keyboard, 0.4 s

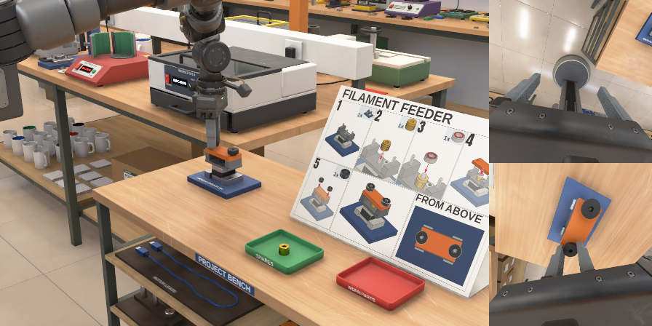R -79 495 1429, 0 100 0, -21 0 -98, 24. L -460 263 1510, 0 100 0, 73 0 -68, 110. Base. Camera 596, 0 36 93, 100 1 0

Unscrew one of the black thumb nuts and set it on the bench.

R> w1 z10
